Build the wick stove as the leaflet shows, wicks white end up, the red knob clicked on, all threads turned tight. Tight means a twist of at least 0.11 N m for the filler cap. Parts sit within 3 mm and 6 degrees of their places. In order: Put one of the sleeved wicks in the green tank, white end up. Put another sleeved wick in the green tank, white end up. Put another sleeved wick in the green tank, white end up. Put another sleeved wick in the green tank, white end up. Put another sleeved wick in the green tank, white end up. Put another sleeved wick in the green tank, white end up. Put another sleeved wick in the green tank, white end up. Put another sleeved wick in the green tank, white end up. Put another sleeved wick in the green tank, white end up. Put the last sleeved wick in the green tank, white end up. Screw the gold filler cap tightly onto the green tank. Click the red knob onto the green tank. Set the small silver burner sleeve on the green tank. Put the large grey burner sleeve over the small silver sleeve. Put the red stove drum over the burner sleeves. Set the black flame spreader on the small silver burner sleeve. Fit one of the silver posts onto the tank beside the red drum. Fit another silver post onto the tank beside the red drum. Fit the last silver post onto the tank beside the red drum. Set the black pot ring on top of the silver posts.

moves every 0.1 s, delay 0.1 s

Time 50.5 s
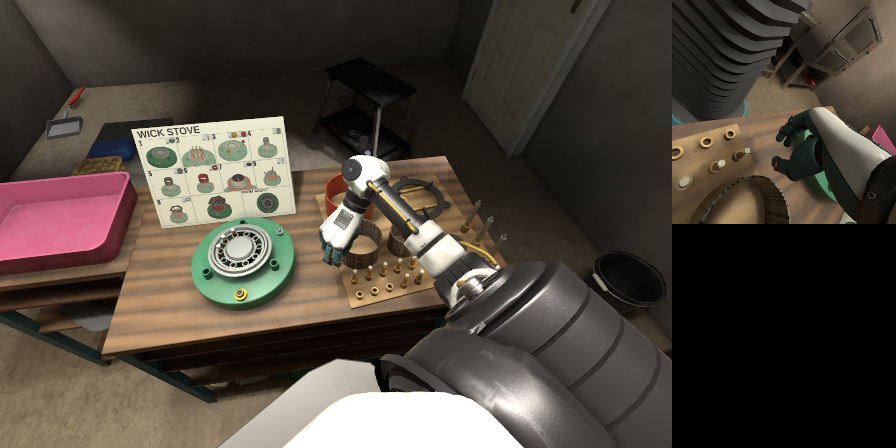C552 R501663352494600498439494421022t515528624i524565625m506565625r490541566l479539559e553613306 E461552

R564504490499490498500
R563503490499490498500
R559502492499491499500
R549504493500493499500
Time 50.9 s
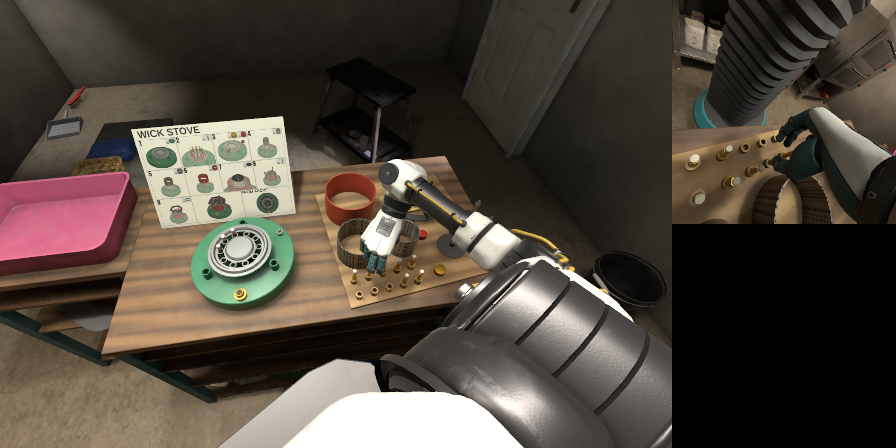C552 R525665348496600496450495413022t515528624i524565625m506565625r490541566l479539559e572602305 E461552

R535507495500495499500
R518512497
R506516499
R499518499
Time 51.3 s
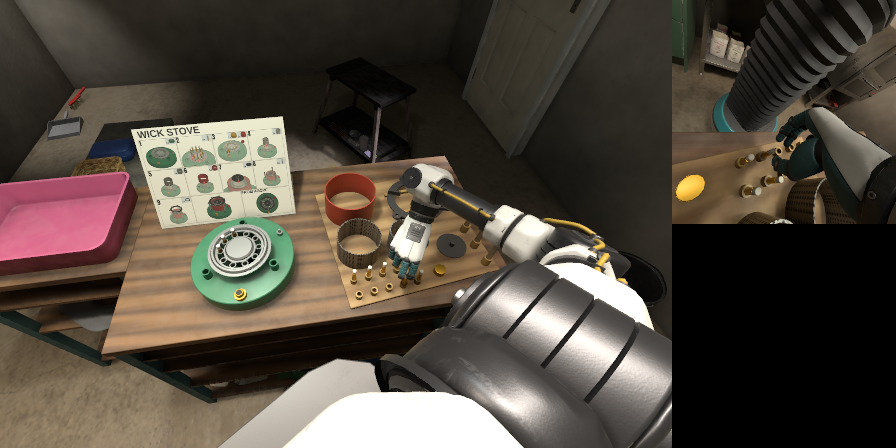C552 R540668347497600496457495410022t515528624i524565625m506565625r490541566l479539559e579596304 E461552

R499516500500499499500
R499510499
hold
hold
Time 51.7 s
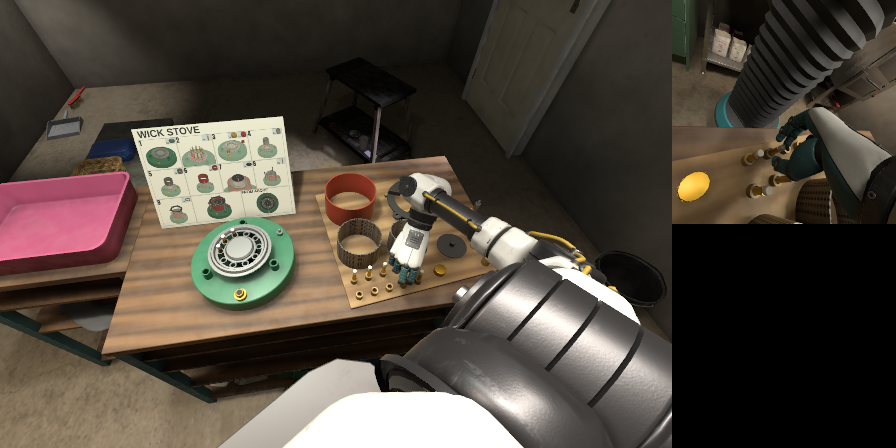C552 R541675347497600495458495410022t515528624i524565625m506565625r490541566l479539559e574602303 E461552

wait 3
R499498500
hold
R498498500
hold
R499499500
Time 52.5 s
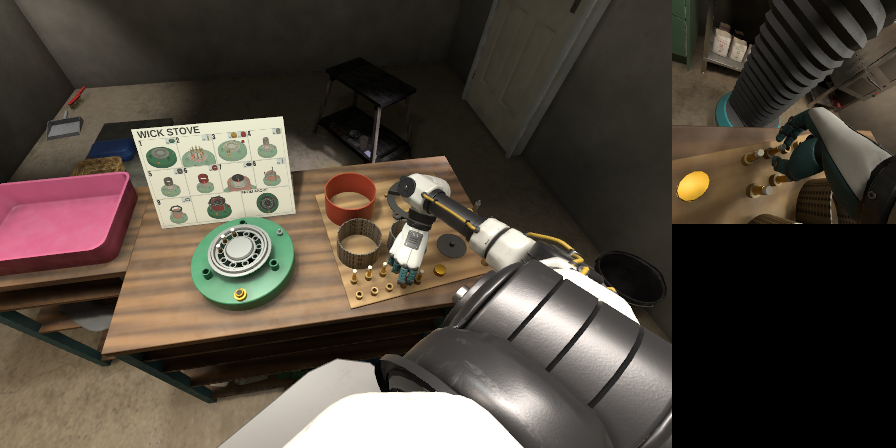C552 R540675347498600495458495410022t515528624i524565625m506565625r490541566l479539559e574602303 E461552

hold
hold
R499497499t500505500i500496500m500496500
R499496499500501500500
Rt500505500i500495500m500495500
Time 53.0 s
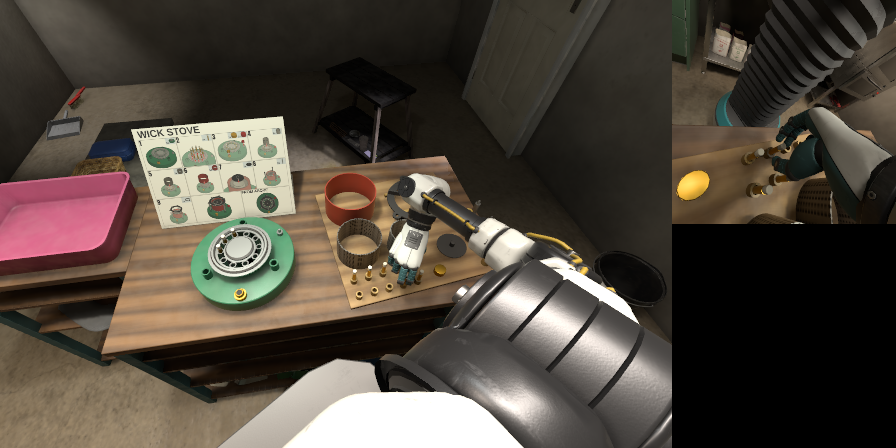C552 R540675347498600495458495410020t515529624i524565625m506564625r490541566l479539559e574602303 E461552

R499498499t500505500i500495500m500495500
Rt500504500i500495500m500495500
Rt500505500i500495500m500495500
Rt500505500i499495500m500495500
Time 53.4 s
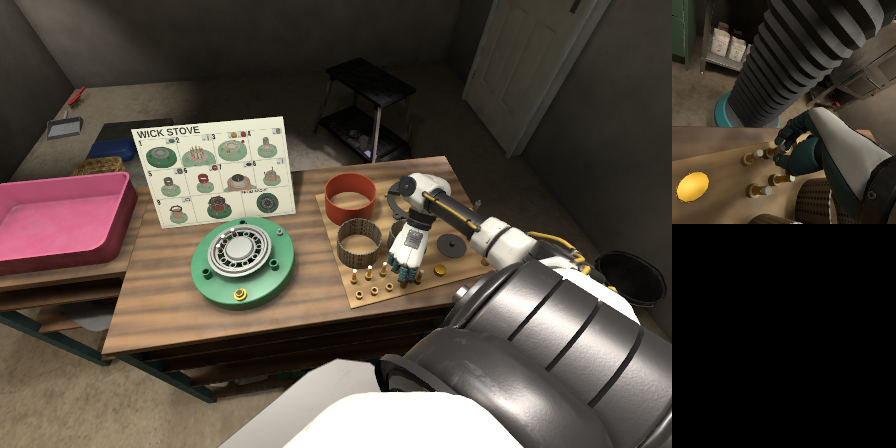C552 R540674347498600495457495410007t515536624i524558625m506558625r490541566l479539559e574601303 E461552

Rt500503500i499495500m500495500
Rt500503499i499498499m500499499
Rt501508497i499497498m500498498r500500498l500501499
Rt501513495i499496498m499497497r500500497l501500497
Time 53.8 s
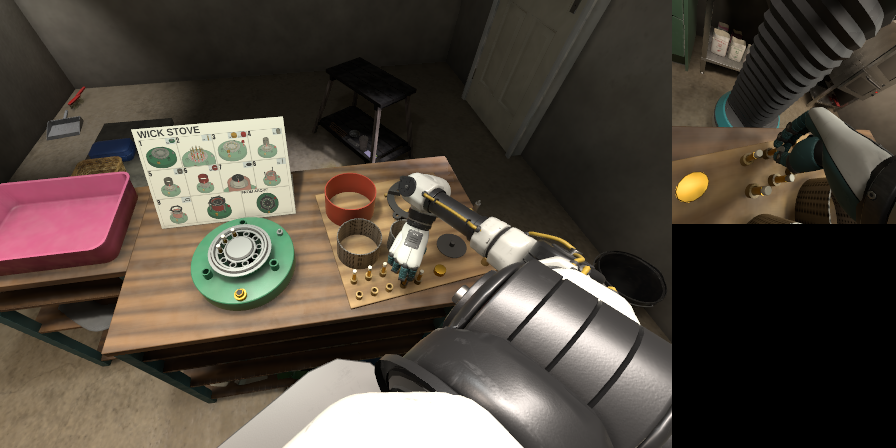C552 R540674347498600495457495410003t515537625i524555626m506555625r490541566l479539559e574601303 E461552

Ri499495498m499495498r500500497l501501497
Ri499494498r500500497
Ri498493497r500500497l501500498
Ri498492497r500500497l500500498
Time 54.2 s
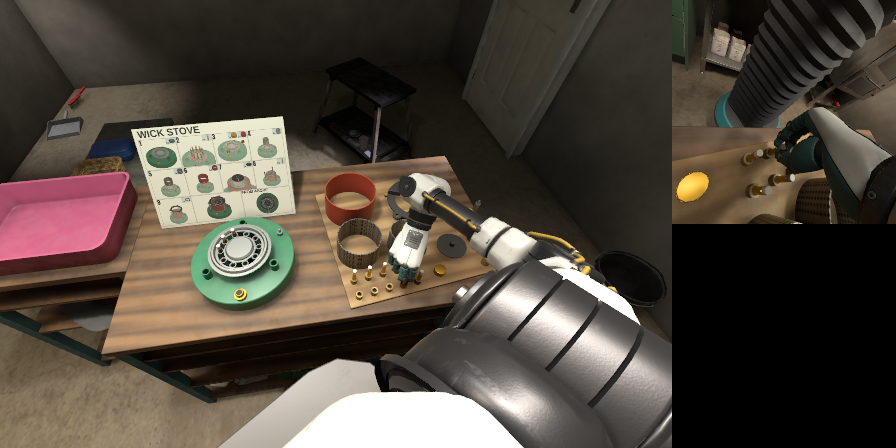C552 R540674347498600495457495410000t515541624i524556626m506553624r490541563l479540556e574601303 E461552

Ri498493498r500500497l500500498
hold
R499493500r500501497l500501498
R499484499
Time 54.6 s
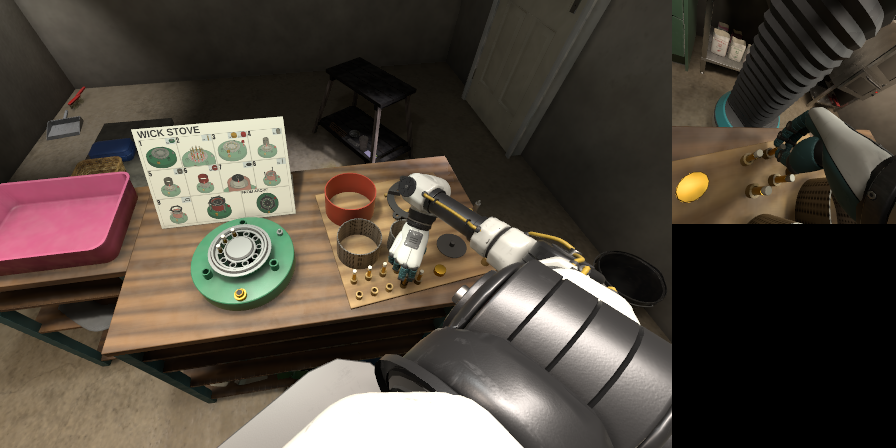C552 R540674347498600495457495410000t515541623i524556626m505552624r490541559l479540554e574601303 E461552

R494477498499500500500
R483476495498500501500t502510497r499501499l500501499
R467480491497500502500
R451483489497501503500
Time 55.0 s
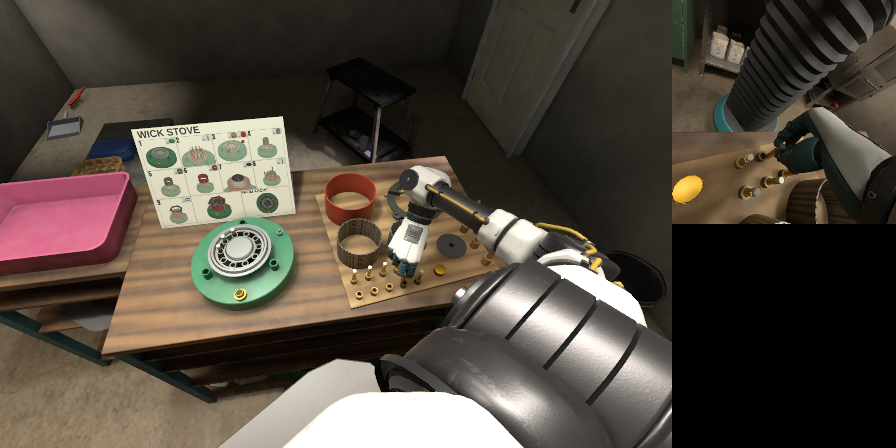C552 R536667346497600494457493410000t515541623i524556626m505552624r490542557l478541552e577598304 E461552

R440485491498503502500
R435486495499505502500i498492497m500497499r500501499l500500499
R435487500499507501500
R435487505500508501500
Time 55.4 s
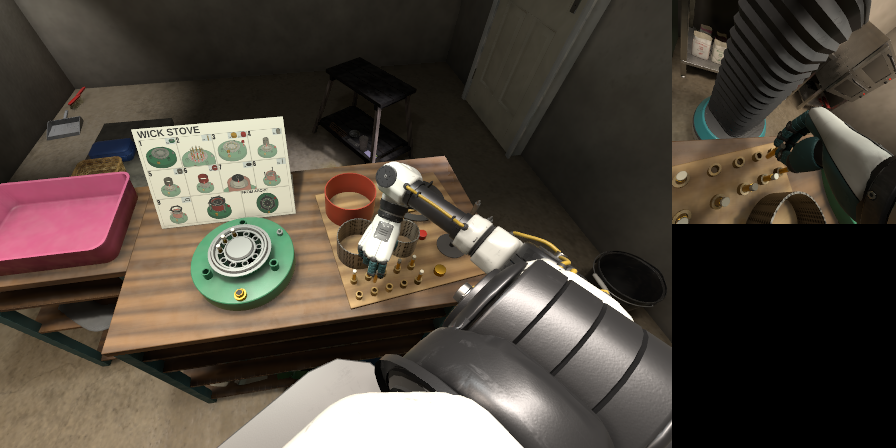C552 R514661343494599492453490412000t515542624i524556626m505551624r490543556l478542551e564609304 E461552

R434487509501510500500
R436487511501511500500
R436486513501512500500
R436486514501512500500
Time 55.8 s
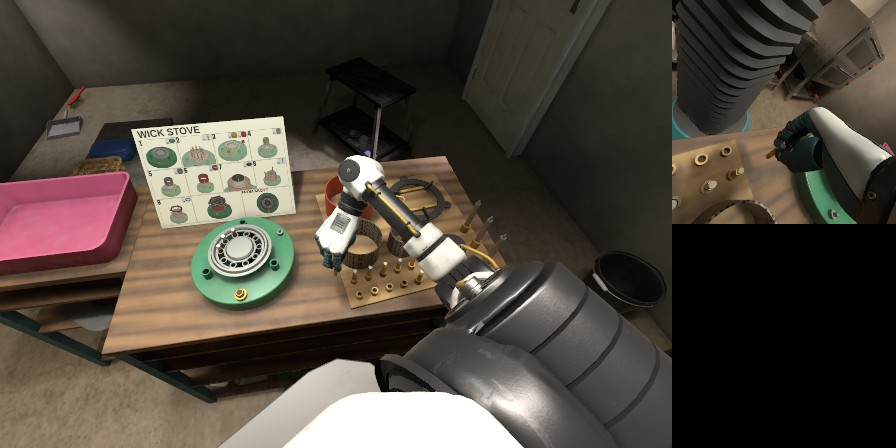C552 R490657346493599493442490419000t515542624i524556626m505551624r490543556l478542551e542617305 E461552

R436486514501512499500
R436486513500512499500
R435485511500512499500
R435486509500511499500
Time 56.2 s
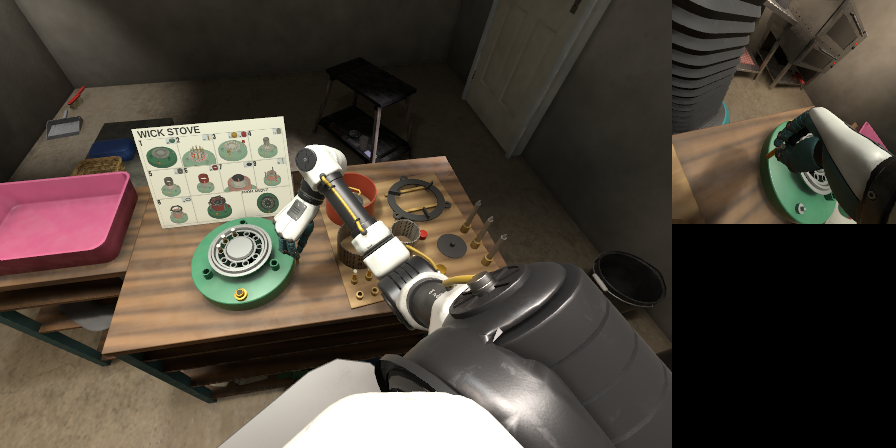C552 R465652352493600494430490430000t515542624i524556626m505550624r490543556l478542551e518617307 E461552

R434487506501510499500
R435489504501509499500
R436493500502508499500
R439498498502506498500
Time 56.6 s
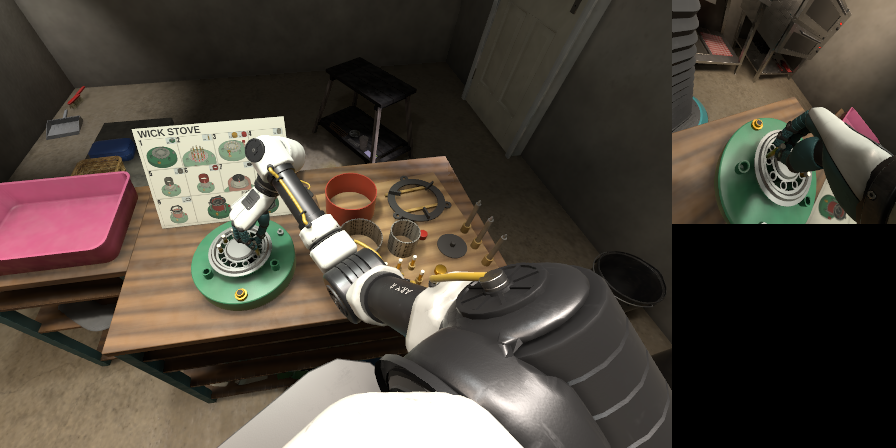C552 R444649355494600494422491438000t515542624i524556626m505550624r490543556l478542551e502613307 E461552

R450505496502504499500
R468512496502502499500
R485513497502501500500
R495508498
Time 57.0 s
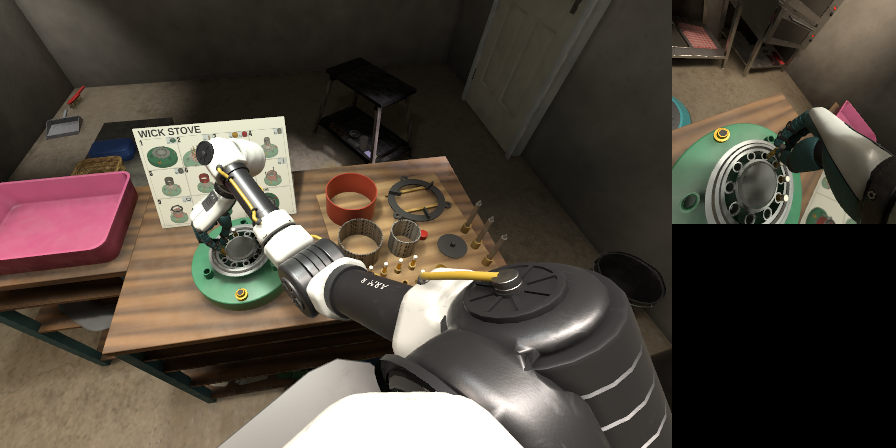C552 R425650354496600496418494443000t515542624i524556626m505550624r490543556l478542551e487605307 E461552

hold
hold
hold
hold
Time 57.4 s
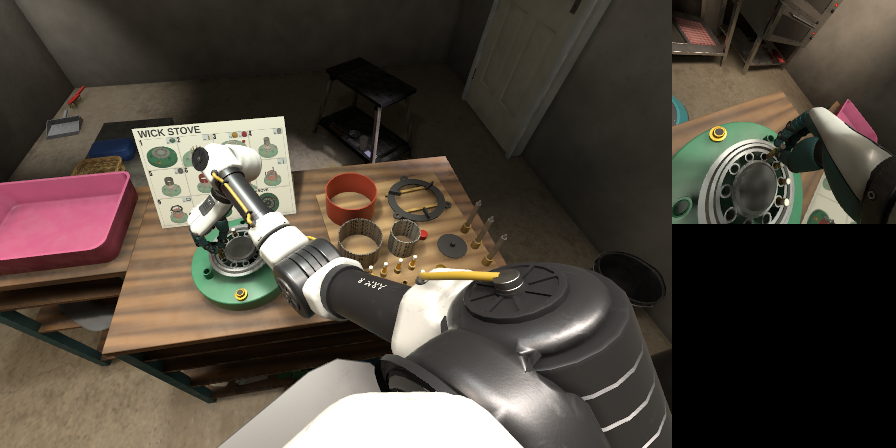C552 R423653354495600497418494443000t515542624i524556626m505550624r490543556l478542551e486605306 E461552

hold
hold
R501498498
hold
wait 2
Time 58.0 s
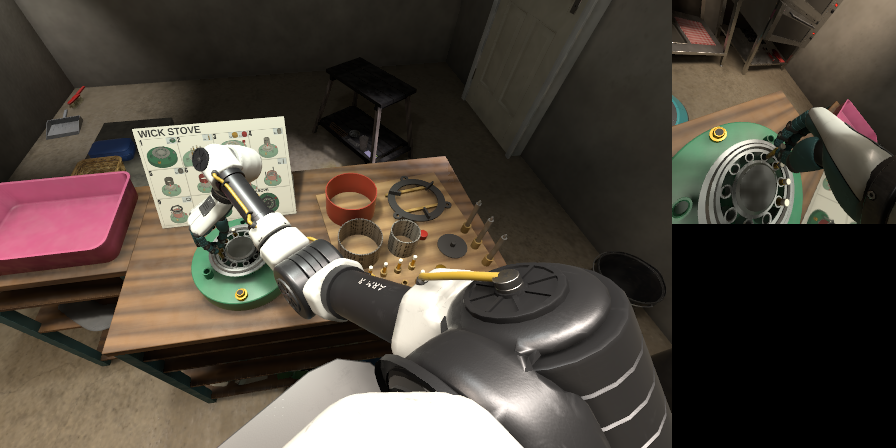C552 R423653354495600497418494443000t515542624i524556626m505550624r490543556l478542551e486605306 E461552

hold
R501500500496500500500
R502500501493500500500
R502501502493500500500
R501502501495500500500
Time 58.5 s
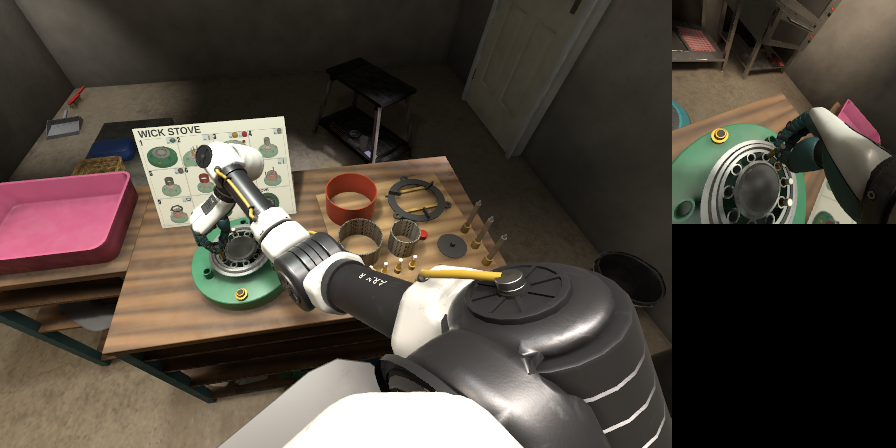C552 R424653354495600491418491444000t515542624i524556626m505550624r490543556l478542551e486603308 E461552

R500504500
R500505499
R500504498
R500504498
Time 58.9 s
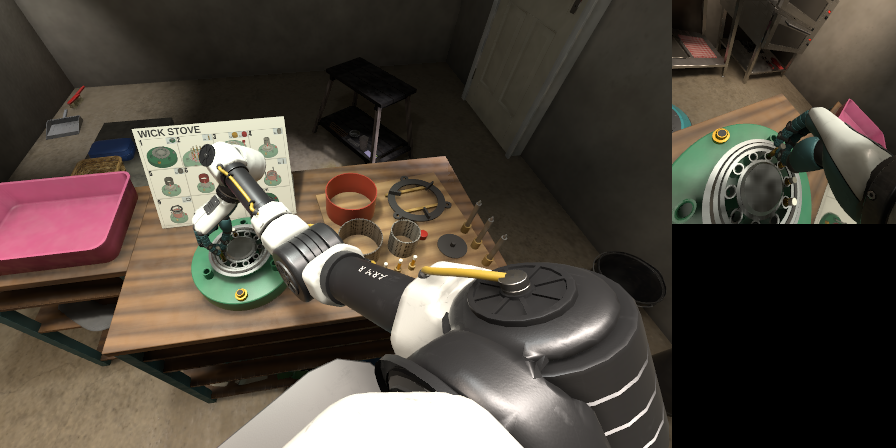C552 R424656355495599488418489444000t515542624i524556626m505550624r490543556l478542551e486600311 E461552

R500505498
R500505499
R500504499
R500504499
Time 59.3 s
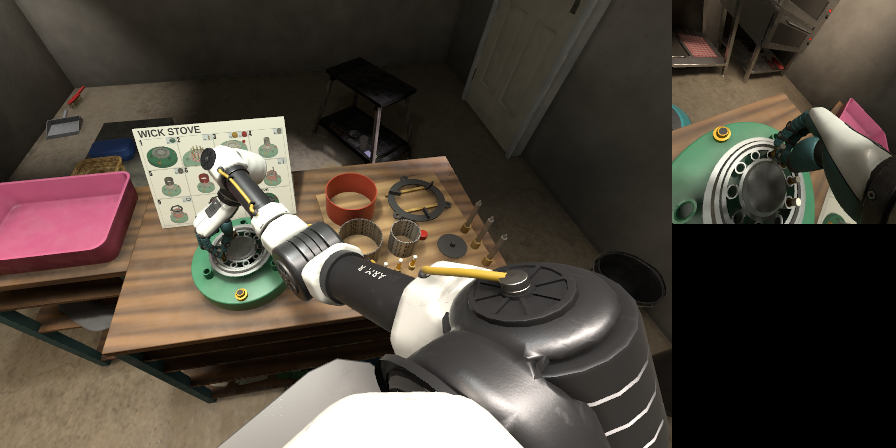C552 R424658355495599488418489444000t515542624i524556626m505550624r490543556l478542551e485600311 E461552

R500505498
R500505499
R500505499
R500505499
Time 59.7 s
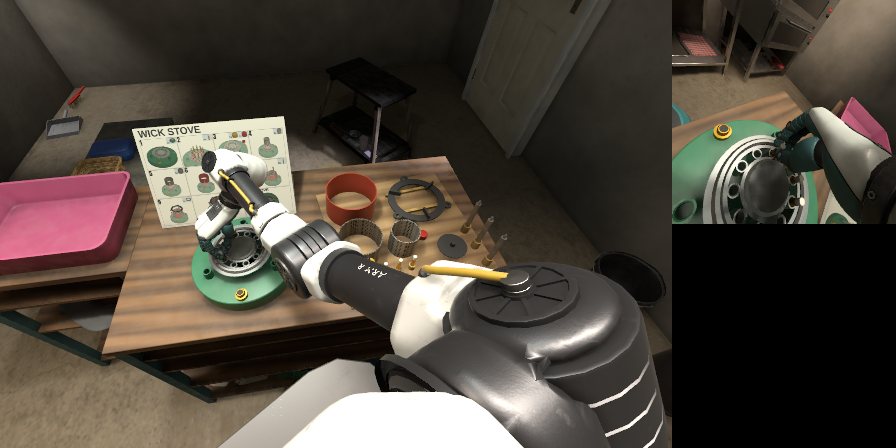C552 R424661355495599488418489444000t515542624i524556626m505550624r490543556l478542551e485599312 E461552

R500504498
R500504498
R500504498
R500504498
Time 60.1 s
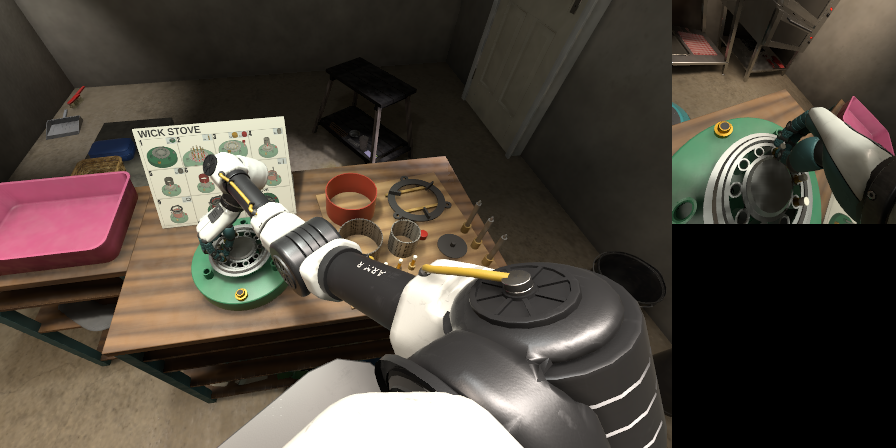C552 R424663355495599488418489444000t515542624i524556626m505550624r490543556l478542551e485598312 E461552

R500502499
hold
hold
hold
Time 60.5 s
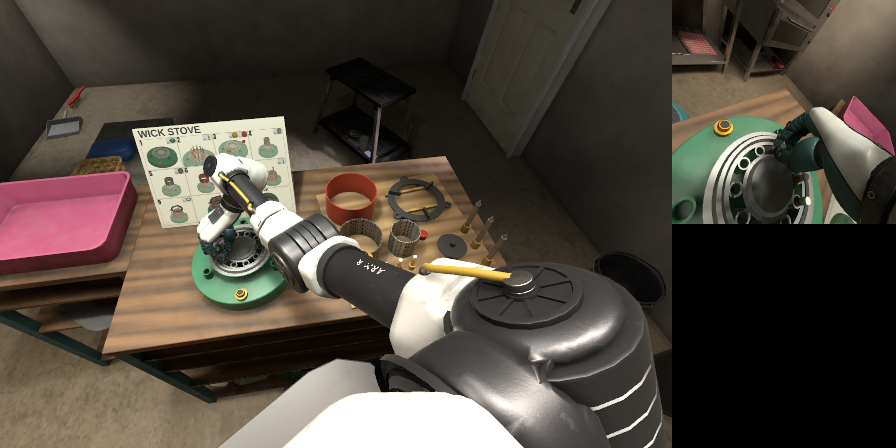C552 R423663355495599488418489444000t515542624i524556626m505550624r490543556l478542551e484597313 E461552

Rt501507497i498493497m500500499r500500501l500500501
Rt501500499i499499498m501505500r500498503
Rt501492501i500504500m501511502r500499505l501498505
Rt500489501i500506500m501512502r500499505l501498507
Rt500490501i499505500m501512503
Rt500491501m500505501r500500502l501499504
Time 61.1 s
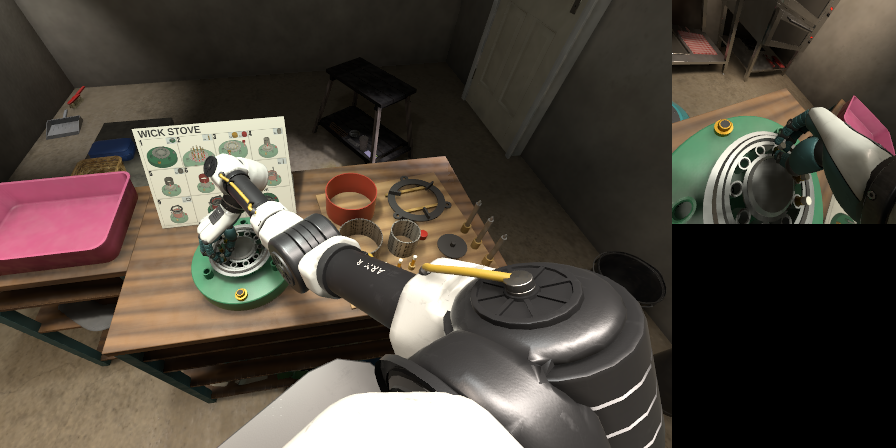C552 R424664355495599488418489444009t515537623i524561626m506561625r490541562l478539557e484597312 E461552

Rt500491502i500501500m500501500r500500502l500500502
Rt500491502m500499500r500500502l500500501
R502494499t500490502r500500502
R502486499t500489502l501500500
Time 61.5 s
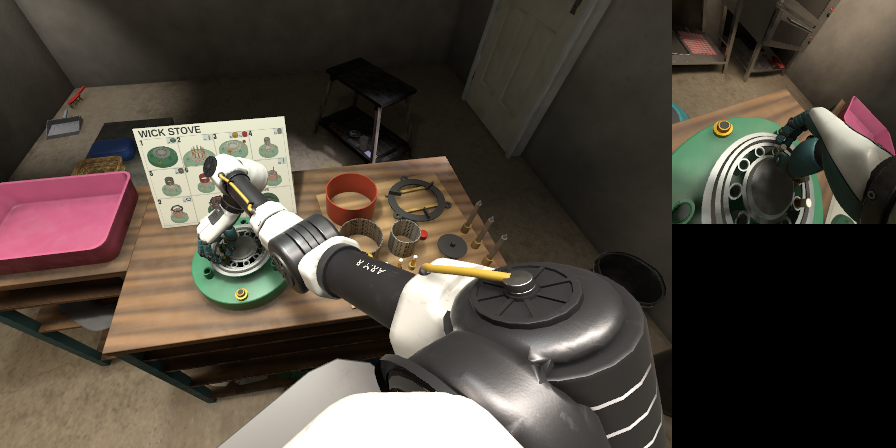C552 R423664355495599488418489444013t515535623i524563625m506564625r490541564l478539559e484597313 E461552

R507479500500500500500t499487502i500502500m500502500r500499501
R514477501500498500500t500498500r500499501
R529482502499496501500t500503500
R546489504499494501500
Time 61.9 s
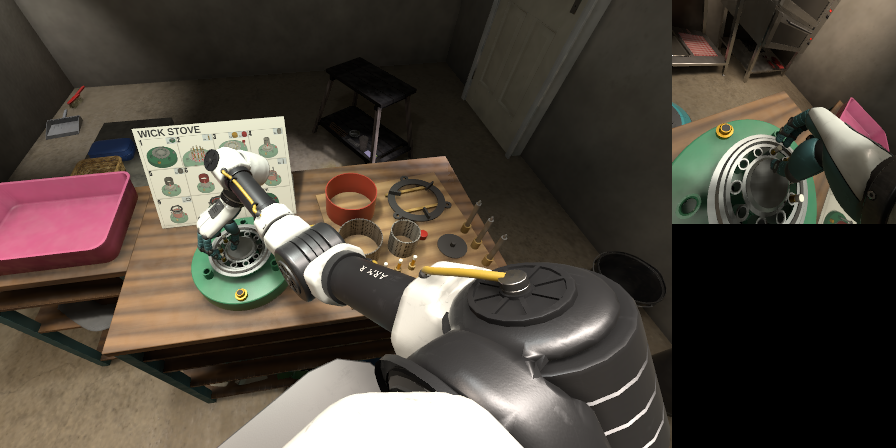C552 R426658355495599488418489443026t515524625i524565625m507565626r490540565l479539559e487601311 E461552

R560496505500494501500
R566500505501493501500
R568503503501492501500
R568504502501492501500
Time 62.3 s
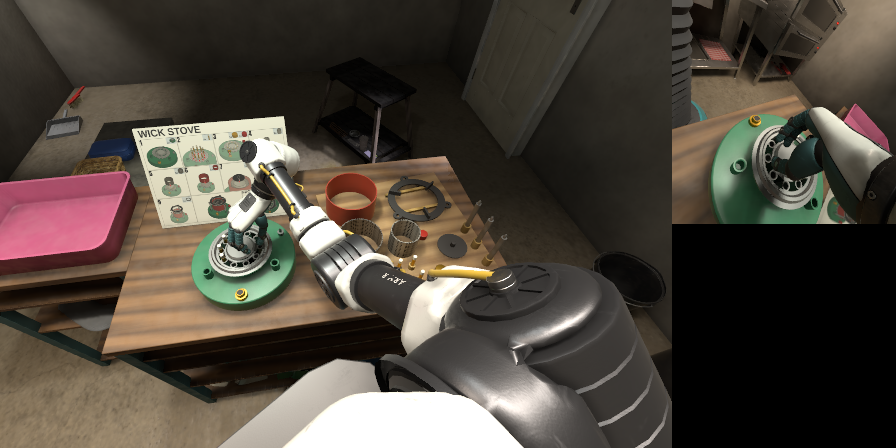C552 R446656357495599488423488437023t515528625i524565626m507565626r490540566l479539559e502610311 E461552

R568505499502492500500
R567505497502492500500
R567506495502492500500
R567506494502492500500
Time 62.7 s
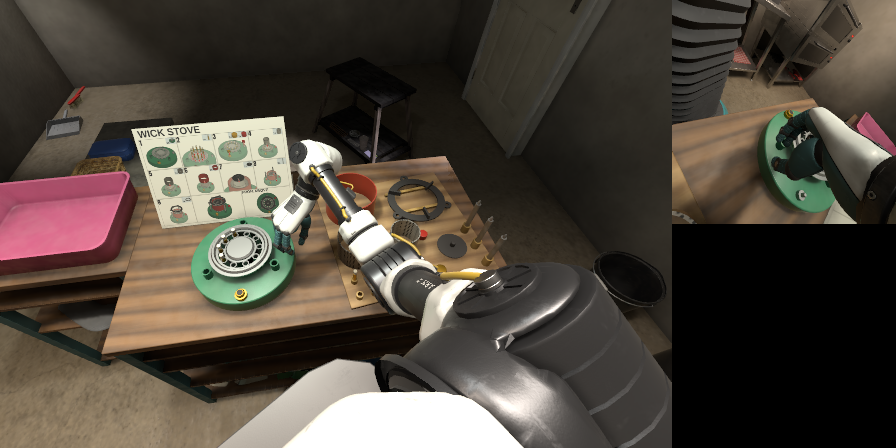C552 R472658358495599490431490429023t515528625i524565626m507565626r490540566l479539559e523615311 E461552

R567506493502491500500
R567505491502491500500
R567505490501491500500
R567505489501492500500
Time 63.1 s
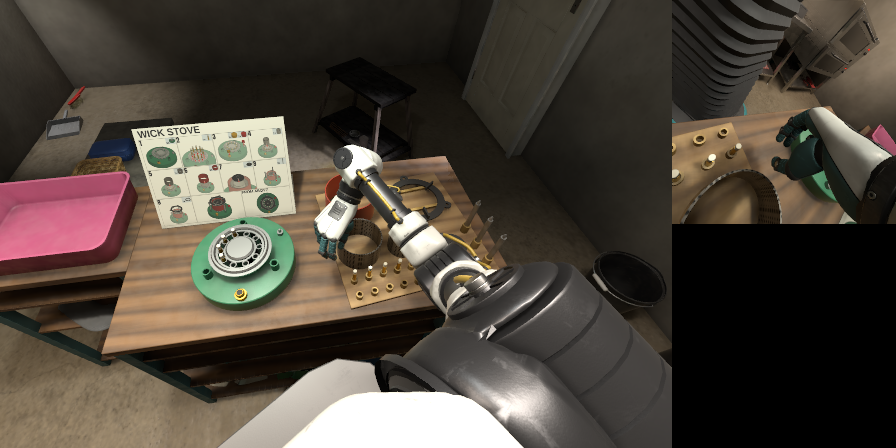C552 R498661356496600493439492421023t515528625i524565626m507565626r490540566l479539559e546613310 E461552

R567505489501492500500
R567505489501492500500
R566504490500492499500
R566504491500492499500
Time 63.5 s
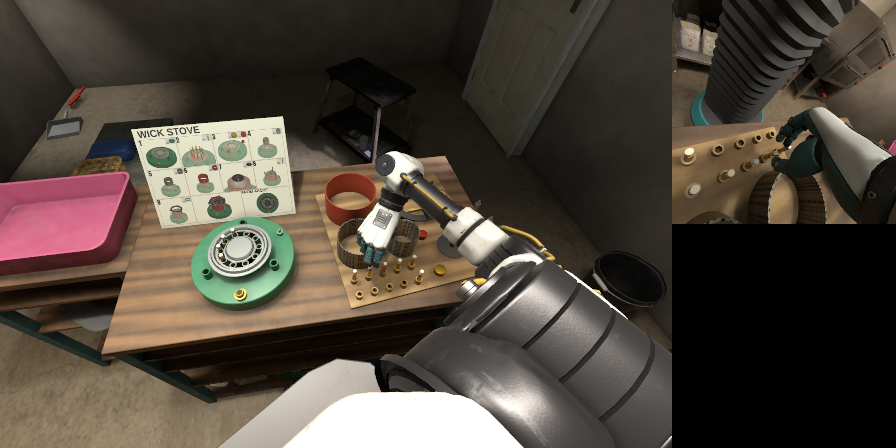C552 R527664351496600494449493414023t515528625i524565626m507565626r490540566l479539559e572600307 E461552

R560505494501493499500
R549507496502495500500
R531510497501497500500
R514514498
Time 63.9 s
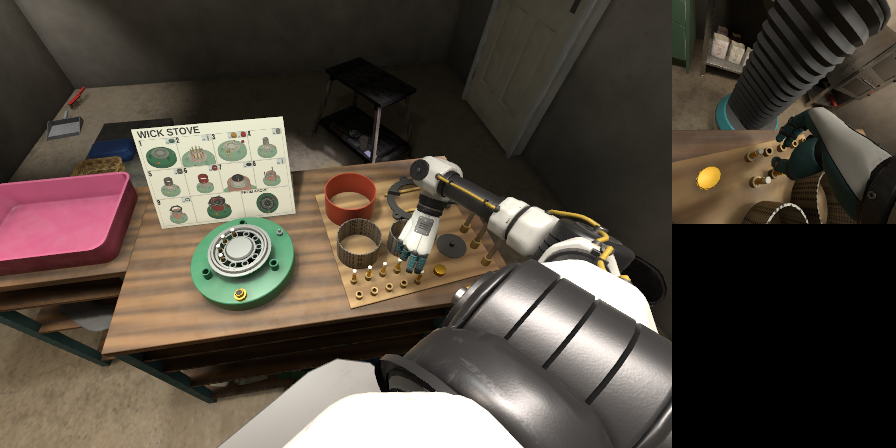C552 R547666350497600495456494410023t515528625i524565626m507565626r490540566l479539559e581592306 E461552

R503518499
R498518499
R498514499
R498507499
